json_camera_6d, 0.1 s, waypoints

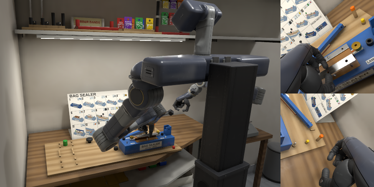R 264 118 1503, -4 97 25, -88 -15 44, 10, tips 17 30 107, 18 65 108, 7 44 74, -10 40 66, -22 39 60. L 38 240 1323, -6 94 33, 44 32 -84, 6, tips 18 -31 107, 18 -60 109, 6 -45 63, -10 -43 56, -22 -42 51. Base. Camera 657, 3 -97 -25
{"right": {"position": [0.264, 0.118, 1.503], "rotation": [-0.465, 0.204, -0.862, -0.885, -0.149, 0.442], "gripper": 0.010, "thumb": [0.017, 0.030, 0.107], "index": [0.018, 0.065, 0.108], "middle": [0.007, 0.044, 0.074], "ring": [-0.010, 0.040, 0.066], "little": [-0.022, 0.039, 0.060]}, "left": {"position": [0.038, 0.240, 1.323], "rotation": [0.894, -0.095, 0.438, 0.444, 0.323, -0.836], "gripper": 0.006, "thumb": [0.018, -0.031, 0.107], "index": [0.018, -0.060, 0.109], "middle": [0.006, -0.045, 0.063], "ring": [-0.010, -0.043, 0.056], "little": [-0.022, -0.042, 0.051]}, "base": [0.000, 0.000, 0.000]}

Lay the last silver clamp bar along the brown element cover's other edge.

{"right": {"position": [0.264, 0.118, 1.503], "rotation": [-0.452, 0.207, -0.868, -0.891, -0.145, 0.430], "gripper": 0.010, "thumb": [0.017, 0.028, 0.107], "index": [0.017, 0.064, 0.108], "middle": [0.006, 0.044, 0.073], "ring": [-0.010, 0.040, 0.065], "little": [-0.021, 0.039, 0.060]}, "left": {"position": [0.039, 0.248, 1.325], "rotation": [0.907, -0.087, 0.412, 0.417, 0.325, -0.849], "gripper": 0.000, "thumb": [0.018, -0.039, 0.103], "index": [0.019, -0.051, 0.104], "middle": [0.007, -0.044, 0.063], "ring": [-0.010, -0.043, 0.056], "little": [-0.022, -0.042, 0.051]}, "base": [0.000, 0.000, 0.001]}
